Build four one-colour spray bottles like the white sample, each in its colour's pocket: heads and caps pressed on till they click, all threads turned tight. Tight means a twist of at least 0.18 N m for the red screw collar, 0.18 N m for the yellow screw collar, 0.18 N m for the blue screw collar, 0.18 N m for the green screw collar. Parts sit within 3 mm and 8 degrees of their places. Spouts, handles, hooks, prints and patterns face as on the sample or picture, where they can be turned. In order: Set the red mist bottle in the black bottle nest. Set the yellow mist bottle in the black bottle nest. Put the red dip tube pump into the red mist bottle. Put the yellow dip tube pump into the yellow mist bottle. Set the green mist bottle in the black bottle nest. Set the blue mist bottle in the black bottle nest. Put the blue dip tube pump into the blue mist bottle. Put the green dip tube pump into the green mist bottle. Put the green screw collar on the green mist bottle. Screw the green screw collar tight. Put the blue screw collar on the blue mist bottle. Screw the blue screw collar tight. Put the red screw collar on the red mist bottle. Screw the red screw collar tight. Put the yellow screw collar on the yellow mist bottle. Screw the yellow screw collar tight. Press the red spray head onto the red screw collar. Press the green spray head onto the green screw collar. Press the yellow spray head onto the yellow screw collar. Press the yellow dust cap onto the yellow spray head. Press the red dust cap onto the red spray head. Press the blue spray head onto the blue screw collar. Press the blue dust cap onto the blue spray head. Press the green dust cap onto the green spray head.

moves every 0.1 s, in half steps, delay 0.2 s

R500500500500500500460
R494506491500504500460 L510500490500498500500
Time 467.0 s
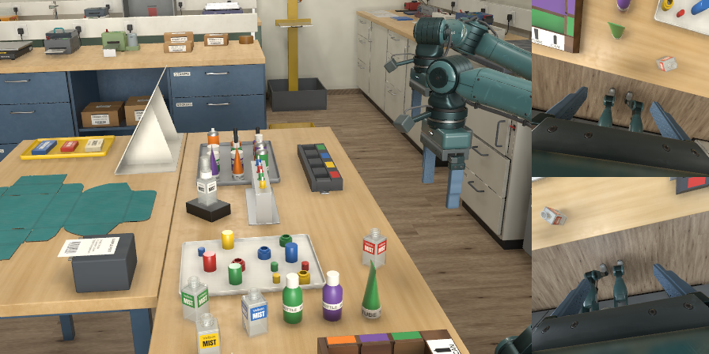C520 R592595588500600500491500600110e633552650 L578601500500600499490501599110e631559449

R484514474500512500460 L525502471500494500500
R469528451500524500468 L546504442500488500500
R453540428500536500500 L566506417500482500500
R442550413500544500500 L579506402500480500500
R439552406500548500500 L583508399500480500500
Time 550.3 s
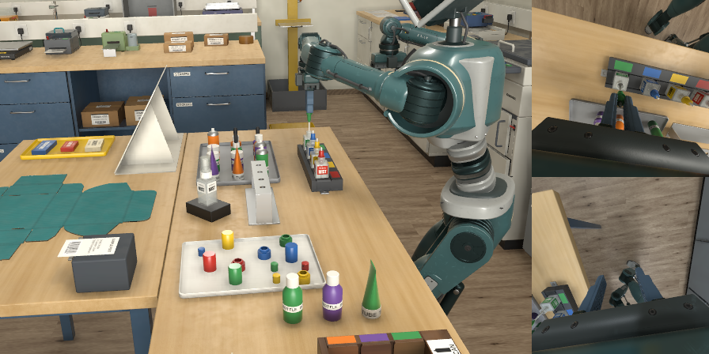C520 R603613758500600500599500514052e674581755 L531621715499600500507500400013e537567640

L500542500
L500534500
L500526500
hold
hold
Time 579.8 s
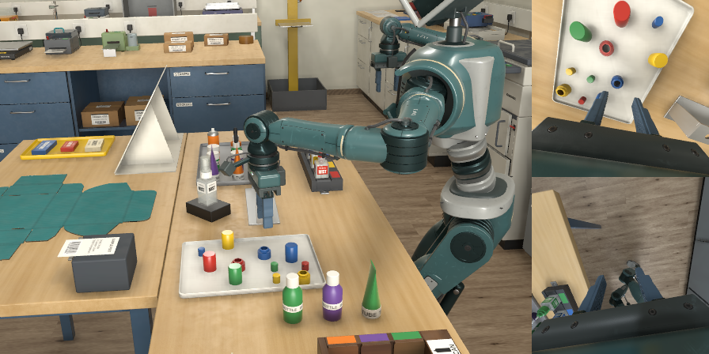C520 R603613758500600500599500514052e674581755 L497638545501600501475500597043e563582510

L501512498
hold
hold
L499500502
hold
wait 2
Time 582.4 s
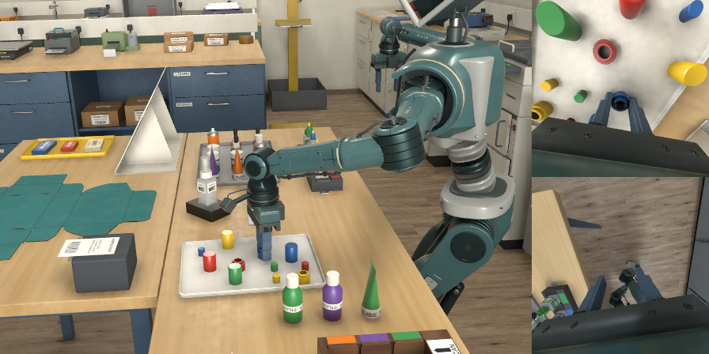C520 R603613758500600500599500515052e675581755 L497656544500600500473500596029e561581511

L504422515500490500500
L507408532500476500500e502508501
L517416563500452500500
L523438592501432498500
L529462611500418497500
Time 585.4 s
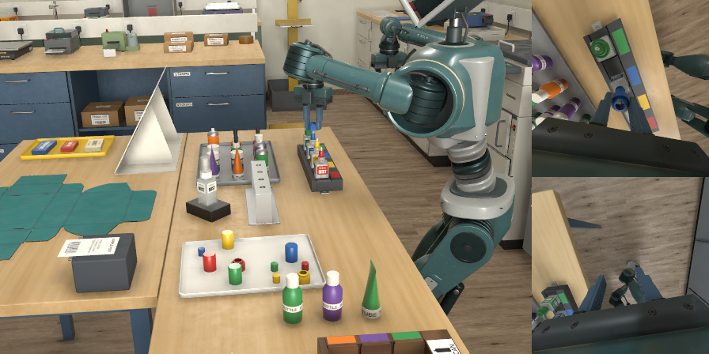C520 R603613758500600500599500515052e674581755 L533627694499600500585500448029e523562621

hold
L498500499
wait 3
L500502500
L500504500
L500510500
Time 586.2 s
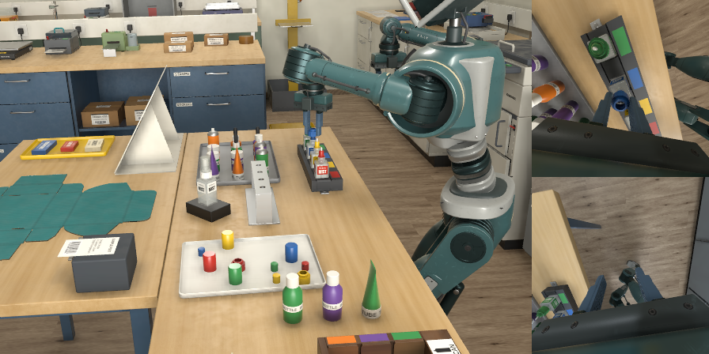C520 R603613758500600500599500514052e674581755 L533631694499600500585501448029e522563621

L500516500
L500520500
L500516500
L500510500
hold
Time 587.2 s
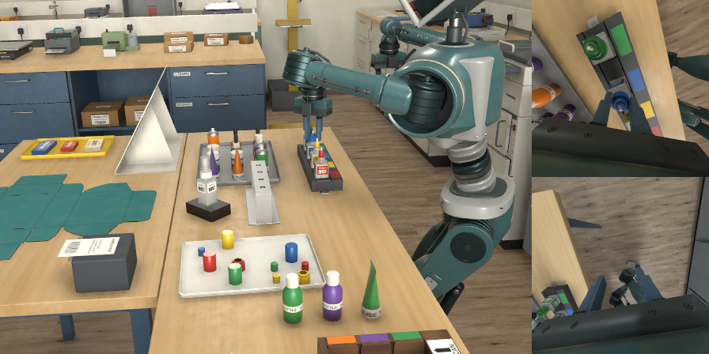C520 R603613758500600500599500514052e674581755 L533635694499600500581501441029e522566621

L499500502500610500500
L499502502499614502500
L500502500499616502500
L498500499502616501500
L498500499500614500500
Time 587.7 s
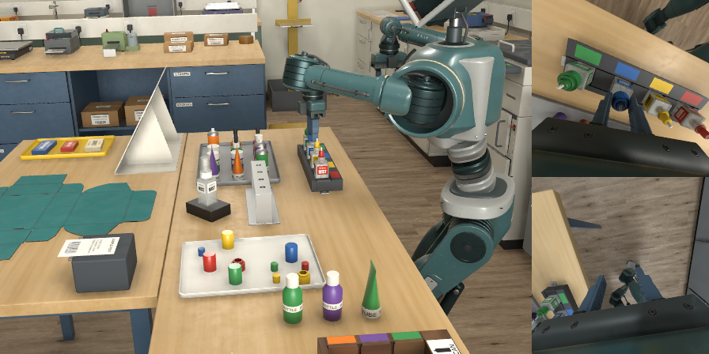C520 R603613758500600500599500515052e674581755 L533635694499600499503499400029e521569621

L498502499500614500500
L500502500500616500500
L500502500500616500500
L500502500500616500500
L500502500500616500500
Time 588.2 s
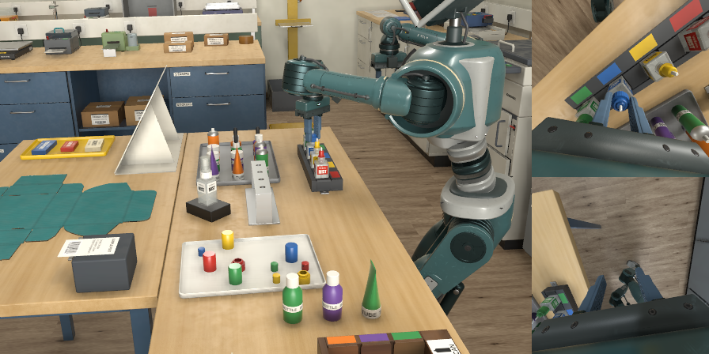C520 R603613758500600500599500515052e674581755 L533635694499600500422499438029e521571621

L498502499500616500500
L498502499500616500500
L500502500500614500500
L500502500500614500500
L500502500500616500500
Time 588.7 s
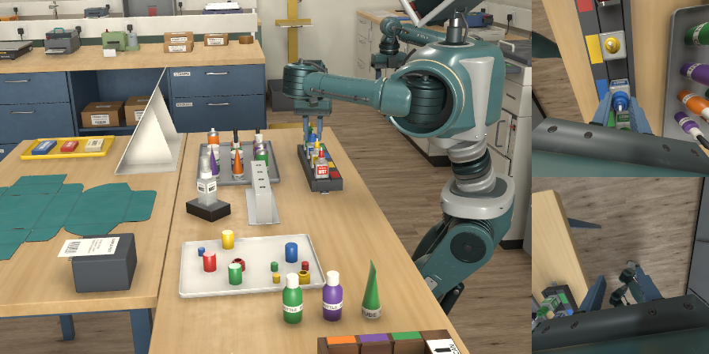C520 R603613758500600500599500514052e674581755 L533636694499600500407499537029e520573621

L500502500500616500500
L498502499500616500500
L498502499500616500500
L498502499499616502500e502498504
L500502500499614502500
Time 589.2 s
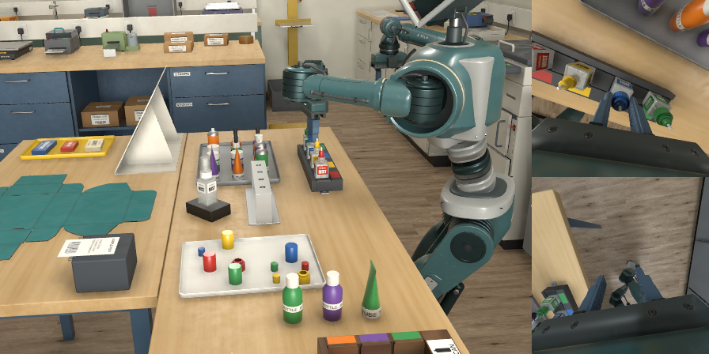C520 R603613758500600500599500514052e674581755 L533636694499600500485500599029e520575620

L500502500499614502500
L498502499500614500500
L498502499500614500500
L497502500500608500500
L497502500499586502500
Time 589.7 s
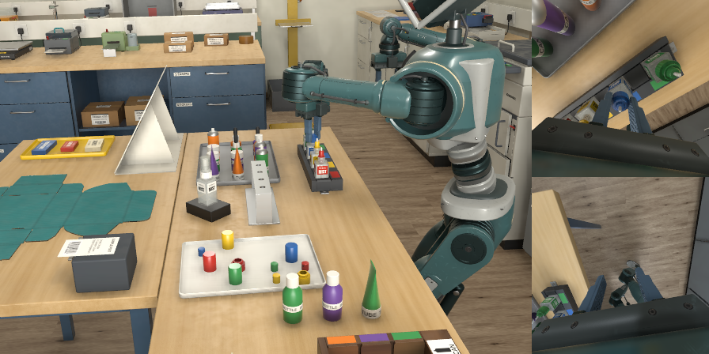C520 R603613758500600500599500515052e674582755 L533636694499600500577501563029e520576620

L500502500499560502510
L500502500500532500500
L500502500500512500500
hold
L500498500502496501500
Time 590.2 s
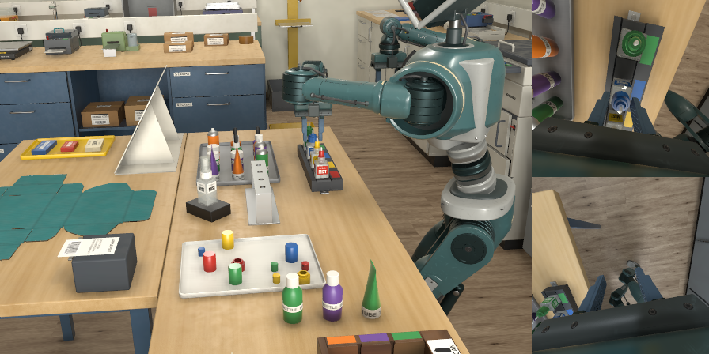C520 R603613758500600500599500515052e674582755 L533636694500600499600500502039e520577620

L500498500502480501500
L500500500500458500500
L500500500498426499500
L500500500500402500500
L500500500500388500500
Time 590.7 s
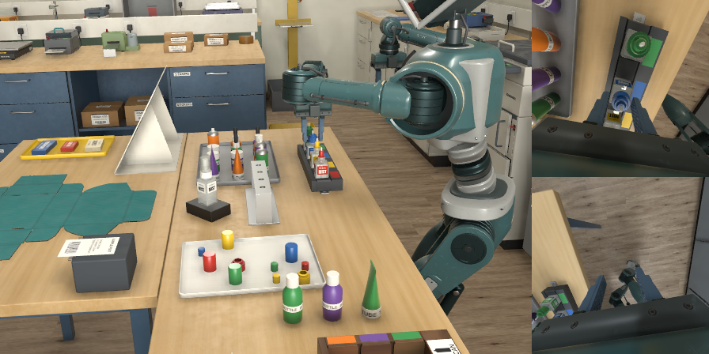C520 R603613757500600500599500515052e674582755 L533636694499600500599501515039e520576620

L500500500500384500500
L500500500500382500500e500492500
L502500501500382500500
L502500501500382500500
L500502500500384500500
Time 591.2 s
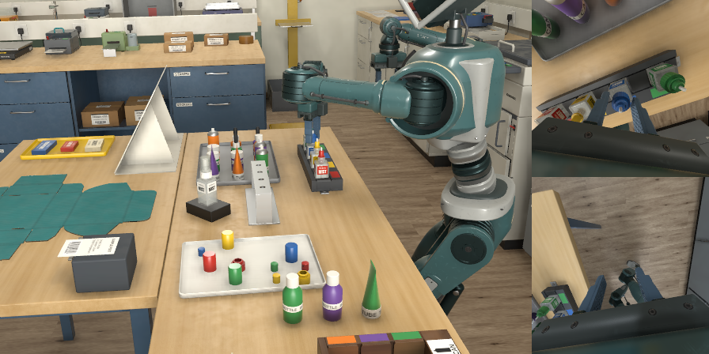C520 R603613758500600500599500514052e674581755 L533636694499600500543501590039e520575620

L498500499500384500500
L498500499500382500500
L500500500500382500500e502490501
L502500501500384500500
L500500500500384500500
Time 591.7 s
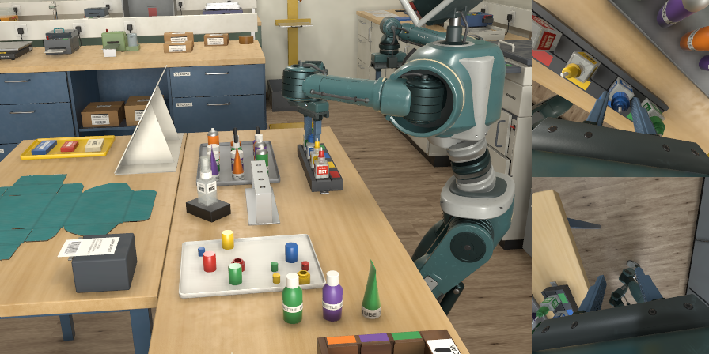C520 R603613758500600500599500514052e675581755 L533636694499600500442500582039e520574621

L500500500500384500500
L500500500500382500500
L500500500500382500500
L500500500500382500500
L500500500500382500500
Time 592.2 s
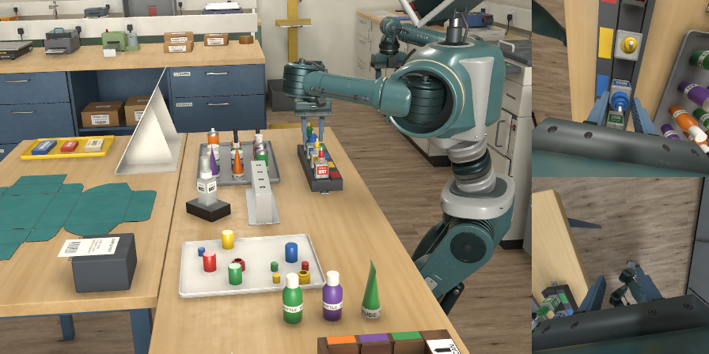C520 R603613758500600500599500515052e674581755 L533636694499600499401499490039e521572621

L500500500500384500500
L500500500500384500500e502488501
L500500500500382500500
L500500500500382500500
L500500500500384500500
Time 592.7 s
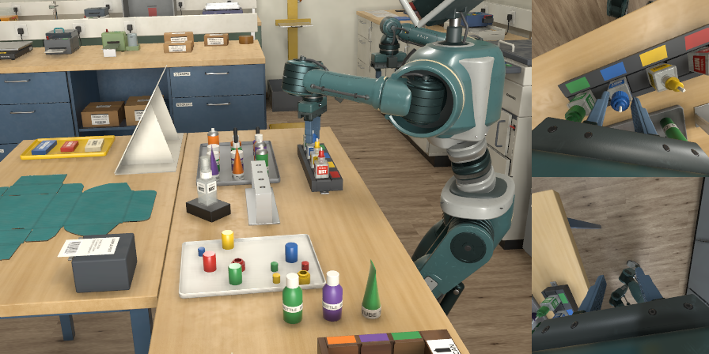C520 R603613758500600500599500514052e674581755 L533636694499600500460499408039e521571621

L500500500500384500500
L500500500498384499500
L500500500498390499500
L500500500500412500500
L500500500500438500461
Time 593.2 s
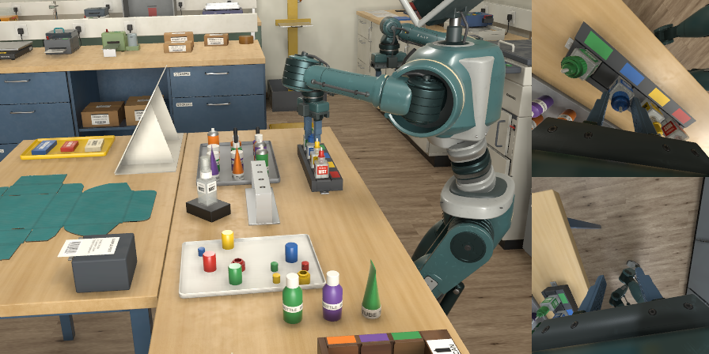C520 R603613758500600500599500515052e675581755 L533636694499600500560500420039e521568621

L500500500500468500500
hold
L500500500500498500500
hold
hold
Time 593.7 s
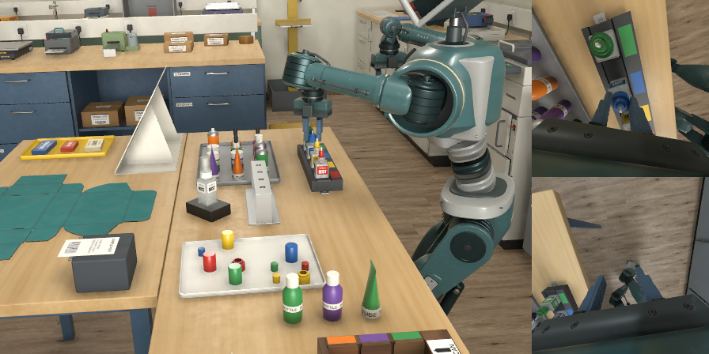C520 R603613758500600500599500514052e675581755 L533636694499600500590500457030e522567621

L500500500500522500500
L500500500500546500500
L500500500500574500500
L500500500500598500500
L500500500500612500500
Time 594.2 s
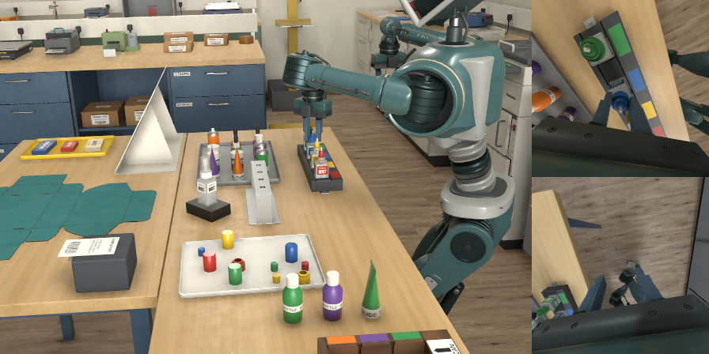C520 R603613758500600500599500514052e675581755 L533636694499600500579500439029e522568621

L500500500500616500500
L500500500500618500500
L498500499500618500500
L498500499500616500500
L500500497500616500500
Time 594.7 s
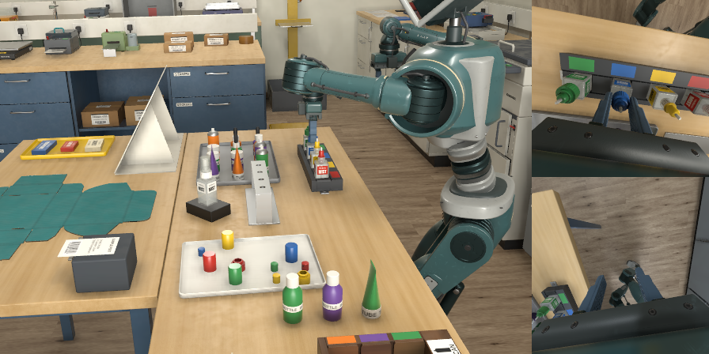C520 R603613758500600500599500514052e675581755 L533636694499600500479499402029e521571621

L500500500500616500500e500500497
L500500500500618500500
L500500500500618500500
L500502500500618500500
L498502499500618500500
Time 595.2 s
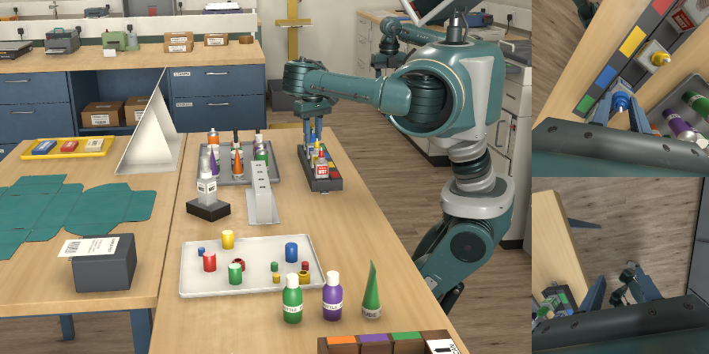C520 R603613758500600500599500515052e675581755 L533636694500600500409499460029e521572621

L498500499502618501500
L498500499502616501500
L498500499499618502500
L498500499499618502500
L499500502502618501500
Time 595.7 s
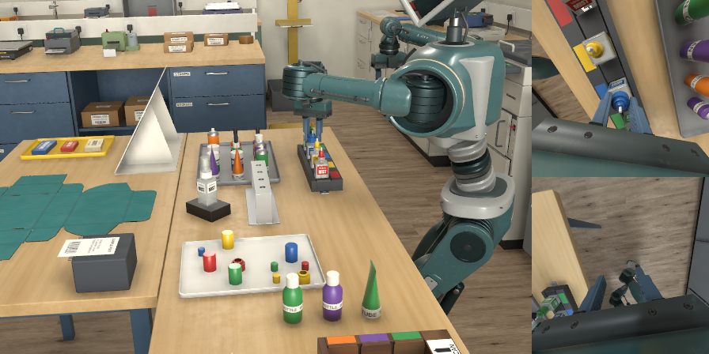C520 R603613758500600500599500515052e675581755 L533637694500600500420500560029e520574620

L499500502502616501500
L500500500502618501500
L500500500499618502500
L498500499499618502500
L498500499500616500500
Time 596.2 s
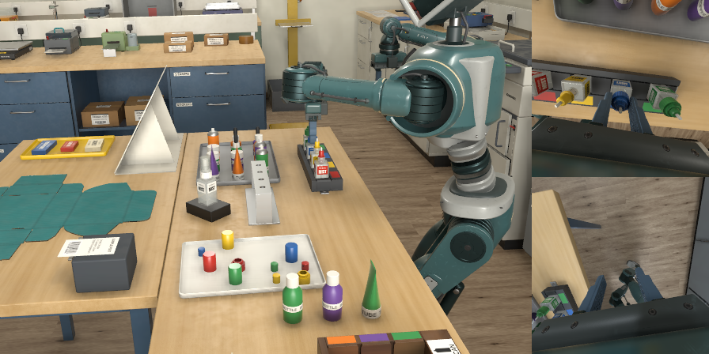C520 R603613758500600500599500514052e675581755 L533637694500600500513500599029e520575620

L498500499500616500500
L500500500502616501500
L500500500500612503500
L500500500499588502500
L500500500499562502510
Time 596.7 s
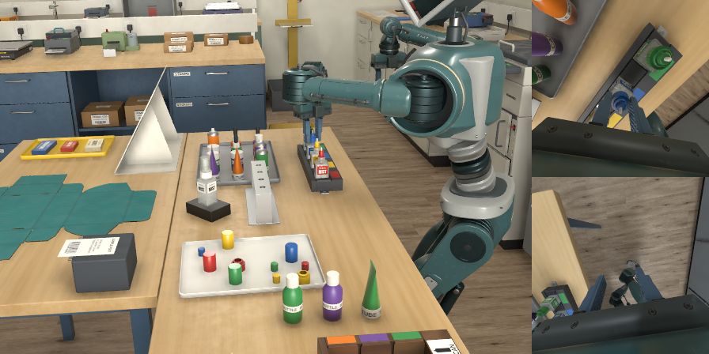C520 R603613758500600500599500514052e675581755 L533637694500600500592500538029e520576620

L500500500500532500509
L500500500500512500500
hold
L500500500500496500500
L500500500500482500500
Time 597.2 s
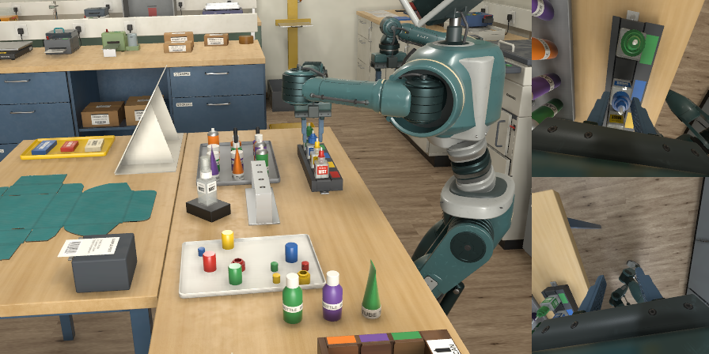C520 R603613758500600500599500515052e675581755 L533637694499600500600501500038e520577620

L500500500500462500500
L500500500500434500500
L500500500500410500500
L500500500500396500500
L500500500500392500500e502490504
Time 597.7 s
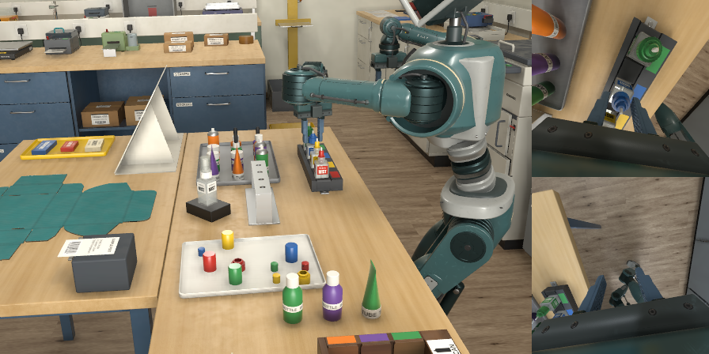C520 R603613758500600500599500515052e675581755 L533637694499600500594501535038e520577620

L500500500500390500500
L500500500500390500500
L500498500500390500500
L500500500500390500500
L500500500500394500500
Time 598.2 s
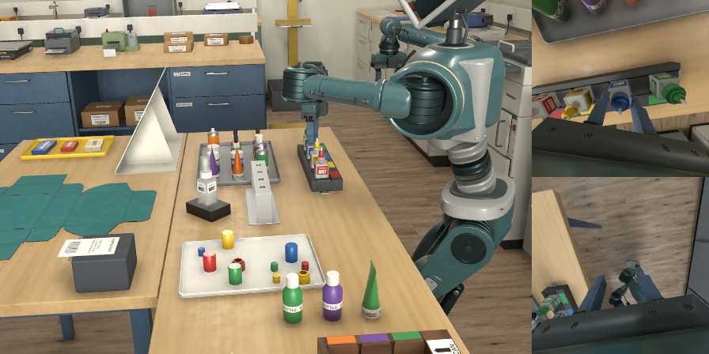C520 R603613758500600500599500515052e674582755 L533637694499600500523501597038e520575621

L500502500501400498500
L500502500501420498500
L500500500500444500462
L500500500500470500500
hold
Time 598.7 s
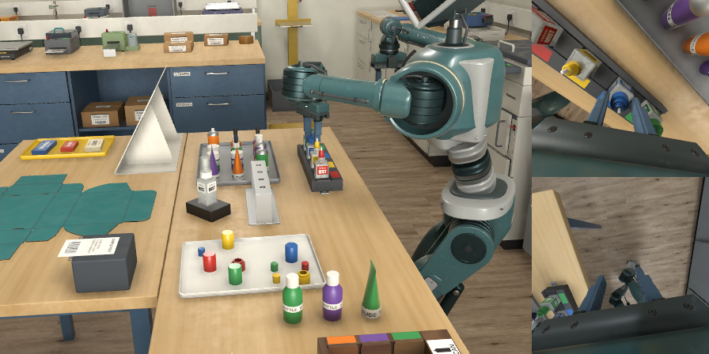C520 R603613758500600500599500515052e674582755 L533637694499600500442500582038e520574620

hold
L500500500500504500500
L500500500500518500500
L500500500500538500500
L500502500499566502500
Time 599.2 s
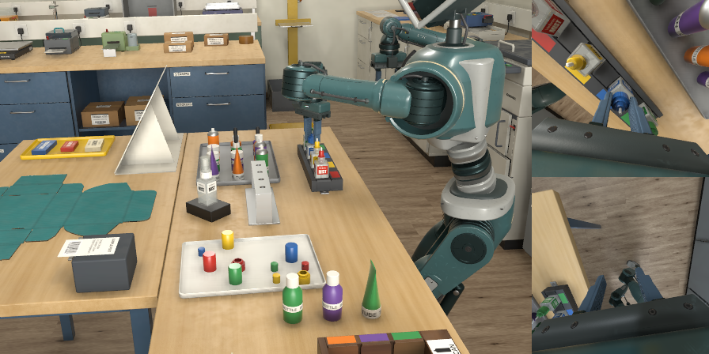C520 R603613758500600500599500515052e674582755 L533637694499600500437499578029e520574620

L500502500499588502500
L498500499500600500500
L498500499500606500500
L498500499499608502500
L498500499499608502500
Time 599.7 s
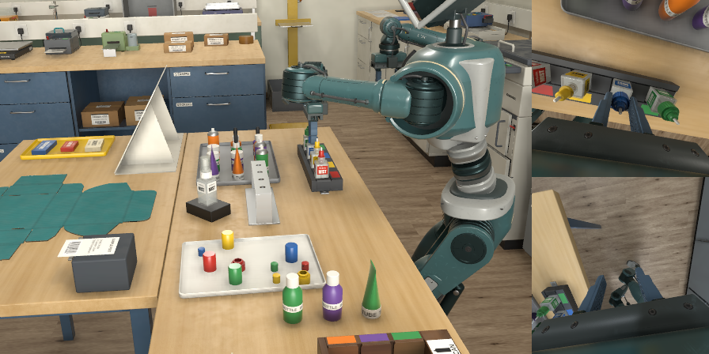C520 R603613758500600500599500514052e674582755 L533637694500600500502500600029e520575620

L498500499499606502500
L498500499499600502500
L501502498500580500500
L501502498500556500500
L500502497500532500500
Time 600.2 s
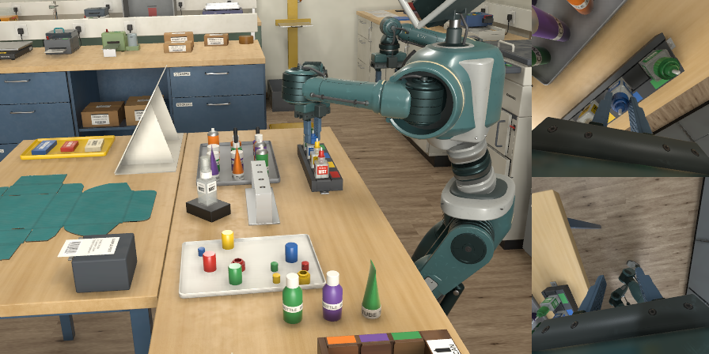C520 R603613758500600500599500514052e674582755 L533637694499600500580501559029e520576620

hold
hold
L498500499499504502513
hold
L500500500500502500500
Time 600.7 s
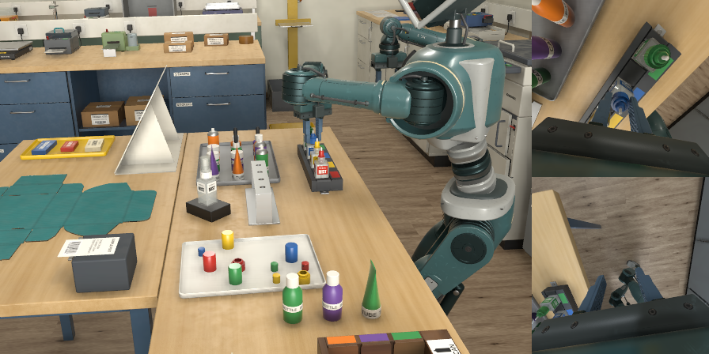C520 R603613758500600500599500515052e674582755 L533637694499600500590500544030e520577620

hold
L502496501
L500478500
L500454497500498500500
L497428490500490500500
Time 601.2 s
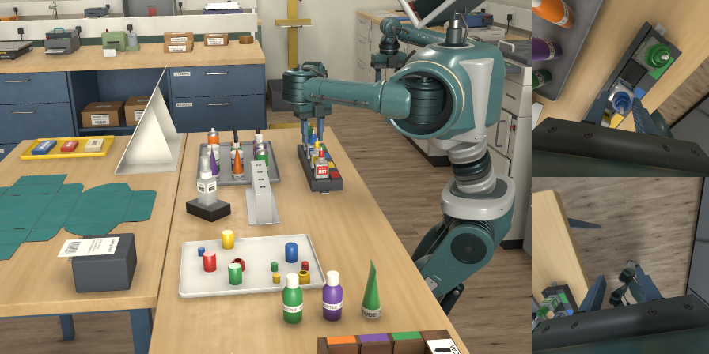C520 R603613758500600500599500515052e674582755 L533635694499600500590501543042e520576620

L492418477500478500503e493448478
L480446442500446500500
L470484408500416500500
L464508391498400499500
L463510389498396499500
